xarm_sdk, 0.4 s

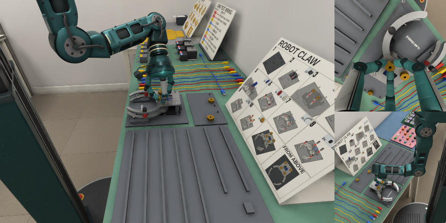R 328 -48 68, 0 0 -100, 33 95 0, 20, tips 0 -18 151, 15 9 151, -16 9 152. Base. Camera 17 -581 446, 43 69 -58, 84 -54 -2
arm.set_servo_cartesian([327.8, -47.9, 68.3, 180.0, 0.3, 161.0])
arm.set_gripper_position(113)
arm.move_thumb(0.0, -18.5, 151.5)
arm.move_index(15.4, 8.9, 151.3)
arm.move_middle(-15.7, 9.1, 151.8)
base.move(0.0, 0.0, 0.0)

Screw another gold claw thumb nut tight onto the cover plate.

arm.set_servo_cartesian([327.3, -48.4, 69.8, 179.9, 0.2, 199.1])
arm.set_gripper_position(141)
arm.move_thumb(0.0, -21.2, 150.7)
arm.move_index(17.4, 10.5, 150.7)
arm.move_middle(-16.7, 10.1, 151.8)
